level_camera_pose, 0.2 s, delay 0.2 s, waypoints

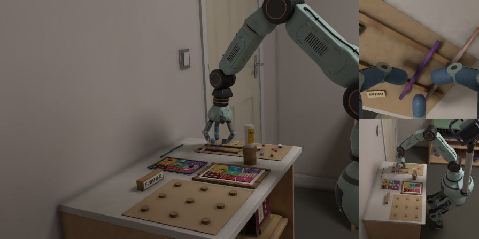R 119 422 1442, -11 99 7, -87 -13 48, 33, tips 0 -24 132, 22 12 132, -21 12 132. Base. Camera 1253, -2 22 98, 100 7 0
R530605611489599507413487548033t500500500i500500500m500500500 B500500500

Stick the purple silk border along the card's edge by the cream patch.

R530607611489599507413487548028t500503498i495497497m505497497 B499500500
